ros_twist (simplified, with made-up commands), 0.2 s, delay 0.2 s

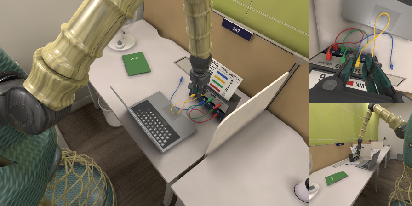R 533 -658 157, 17 -13 -98, 65 76 1, 22. Base. Camera -178 -601 895, 61 15 -78, 25 -97 1

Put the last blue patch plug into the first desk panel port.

twist: {linear: {x: 0.106, y: 0.122, z: 0.083}, angular: {x: 0.53, y: -0.20, z: -0.88}}
gripper: {position: 0.022}
cmd_vel: {linear: {x: 0.000, y: 0.000}, angular: {z: 0.00}}
